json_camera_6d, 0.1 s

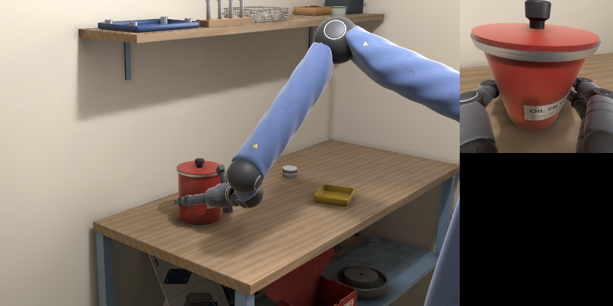R -79 132 1873, -49 10 87, 86 -12 50, 120, tips 0 -76 177, 15 67 179, -15 67 179. Base. Camera 708, 1 -96 -27
{"arm": {"position": [-0.079, 0.132, 1.873], "rotation": [-0.157, -0.987, 0.026, 0.859, -0.123, 0.498], "gripper": 0.120, "thumb": [0.000, -0.076, 0.177], "index": [0.015, 0.067, 0.179], "middle": [-0.015, 0.067, 0.179]}, "base": [0.000, 0.000, 0.000]}

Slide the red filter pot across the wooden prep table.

{"arm": {"position": [-0.045, 0.140, 1.846], "rotation": [-0.169, -0.985, 0.023, 0.845, -0.133, 0.517], "gripper": 0.105, "thumb": [0.000, -0.038, 0.178], "index": [0.015, 0.039, 0.178], "middle": [-0.015, 0.039, 0.178]}, "base": [0.000, 0.000, 0.000]}
